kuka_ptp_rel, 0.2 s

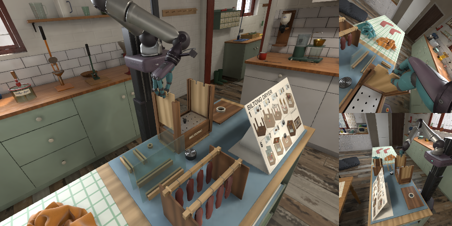R joints 66 59 69 118 82 -90 -38, 425 -204 304, 1 -8 -100, -4 -100 8, 0, tips 14 38 124, 24 51 126, 5 52 124, -10 43 56, -22 42 51. Torso joints 947. Base. Camera 956 -596 597, -68 53 -51, 65 76 -8

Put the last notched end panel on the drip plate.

PTP_REL {A1 -1.04, A2 1.43, A3 -2.09, A4 -0.10, A5 -1.60, A6 0.69, A7 1.47}
